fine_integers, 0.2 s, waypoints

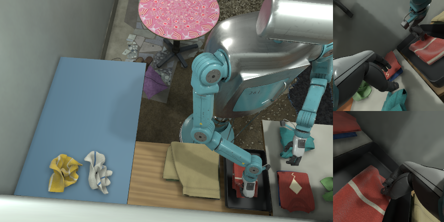R 466 -89 45, -7 3 -100, 94 -33 -8, 0, tips 16 31 125, 21 46 124, 5 46 125. L 377 159 143, 17 -5 -98, -93 32 -17, 48, tips 15 -15 125, 21 -78 126, 4 -78 126. Base. Camera 421 -515 1213, -38 12 -92, 27 96 2
46553,-8860,4466,-25097,-17781,697,0,1570,3091,12461,2142,4551,12403,453,4571,12458,37750,15947,14306,-17613,24664,-2138,4781,1531,-1538,12476,2102,-7809,12558,405,-7828,12559,0,0,0

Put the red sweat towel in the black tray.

47434,-9102,3886,-24867,-17641,983,0,1872,6342,11140,1807,2824,11483,499,3740,11986,37767,15945,14288,-17615,24667,-2138,4757,1521,-1515,12499,2103,-7791,12556,409,-7823,12563,-12,4,0
